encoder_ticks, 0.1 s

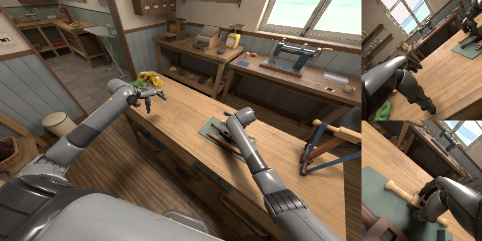R joints 33 13 -26 72 -4 -74 56, 687 -176 35, -1 0 -100, 92 -40 -1, 39, tips 17 19 124, 26 75 125, 6 75 124, -15 75 121. L joints 6 55 -3 117 58 -57 1, 586 310 189, 22 -10 -97, -87 42 -25, 96, tips 17 13 122, 29 -106 123, 6 -107 125, -18 -107 121. Torso joints 717. Camera 126 23 630, 64 20 -74, 29 -96 0
2418,2199,1748,2873,2005,1209,2687,39,17,19,124,26,75,125,6,75,124,-15,75,121,2117,2670,2018,3381,2713,1395,2060,96,17,13,122,29,-106,123,6,-107,125,-18,-107,121,717

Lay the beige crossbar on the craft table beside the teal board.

2418,2198,1748,2869,2004,1214,2688,31,17,24,124,26,70,125,6,70,124,-15,70,121,2117,2670,2018,3381,2713,1395,2060,96,17,13,122,29,-106,123,6,-107,125,-18,-107,121,717
